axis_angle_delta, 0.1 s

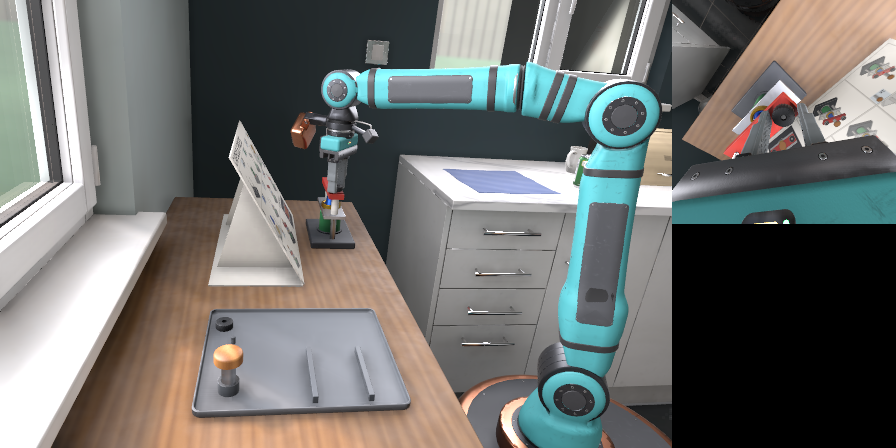R 583 -301 156, 0 0 -100, 56 83 0, 37. Camera 784 800 473, -17 -92 -35, -98 16 8

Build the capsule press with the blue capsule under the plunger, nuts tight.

position: -0.1 0.0 0.1; rotation: 0.00 0.00 1.00 35.0
